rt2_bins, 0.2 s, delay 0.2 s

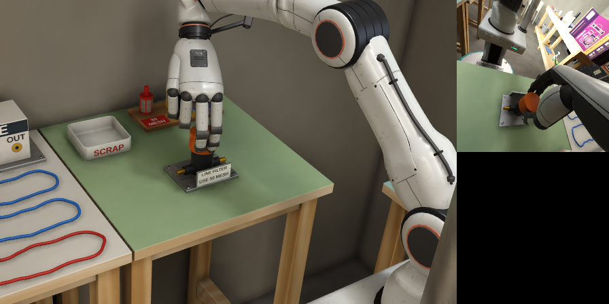R 596 121 98, -1 0 -100, -90 44 1, 52, tips 21 28 177, 34 102 178, 9 101 178, -14 57 94, -30 56 84. Camera -466 824 873, 68 -49 -54, -54 -84 8

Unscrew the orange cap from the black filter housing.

0 128 128 128 129 128 178 194 129 132 126 128 125 128 128 126 127 128 128 126 128 129 126
